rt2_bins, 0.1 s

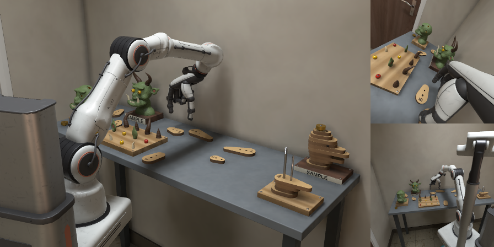R 684 -105 961, -6 3 -100, 49 87 0, 67, tips 21 6 177, 22 126 178, 9 62 106, -14 57 94, -30 55 84. Base. Camera -864 -646 1513, 89 30 -35, 31 -95 -1

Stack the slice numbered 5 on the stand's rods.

0 128 128 119 128 128 128 130 128 128 128 128 128 128 128 128 128 128 128 128 128 128 128 128 128 128
